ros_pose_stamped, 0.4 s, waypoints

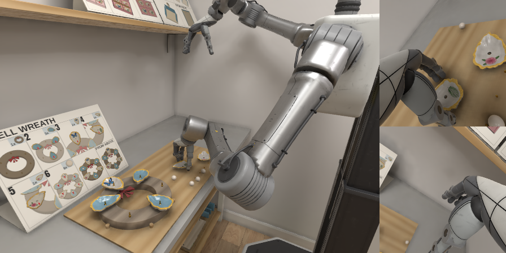R 563 16 1311, 0 0 -100, 100 0 0, 104, tips 9 -10 133, 25 112 135, 7 113 135, -11 113 131. L 525 174 852, 0 0 -100, -84 55 0, 73, tips 11 -6 134, 25 -96 136, 7 -95 136, -11 -44 71. Base. Camera 101 905 1336, 45 -82 -35, -87 -49 3
right_pose: {position: {x: 0.5627, y: 0.0157, z: 1.3110}, orientation: {x: 0.707, y: 0.707, z: -0.001, w: 0.000}}
right_gripper: {position: 0.1037}
right_thumb: {thumb_x: 0.0088, thumb_y: -0.0100, thumb_z: 0.1331}
right_index: {index_x: 0.0249, index_y: 0.1122, index_z: 0.1349}
right_middle: {middle_x: 0.0065, middle_y: 0.1127, middle_z: 0.1353}
right_ring: {ring_x: -0.0114, ring_y: 0.1131, ring_z: 0.1313}
left_pose: {position: {x: 0.5247, y: 0.1736, z: 0.8524}, orientation: {x: 0.476, y: -0.880, z: -0.001, w: 0.001}}
left_gripper: {position: 0.0735}
left_thumb: {thumb_x: 0.0113, thumb_y: -0.0059, thumb_z: 0.1338}
left_index: {index_x: 0.0253, index_y: -0.0958, index_z: 0.1358}
left_middle: {middle_x: 0.0066, middle_y: -0.0954, middle_z: 0.1355}
left_ring: {ring_x: -0.0107, ring_y: -0.0438, ring_z: 0.0711}
base: {forward: 0.0000, left: 0.0000, turn_left: 0.000}

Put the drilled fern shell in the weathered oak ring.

right_pose: {position: {x: 0.5628, y: 0.0159, z: 1.3109}, orientation: {x: 0.707, y: 0.707, z: -0.002, w: 0.000}}
left_pose: {position: {x: 0.5248, y: 0.1745, z: 0.8484}, orientation: {x: 0.477, y: -0.879, z: 0.000, w: -0.001}}
left_gripper: {position: 0.0694}
left_thumb: {thumb_x: 0.0123, thumb_y: -0.0099, thumb_z: 0.1338}
left_index: {index_x: 0.0253, index_y: -0.0938, index_z: 0.1358}
left_middle: {middle_x: 0.0066, middle_y: -0.0924, middle_z: 0.1355}
left_ring: {ring_x: -0.0107, ring_y: -0.0441, ring_z: 0.0704}
base: {forward: 0.0002, left: 0.0001, turn_left: 0.000}
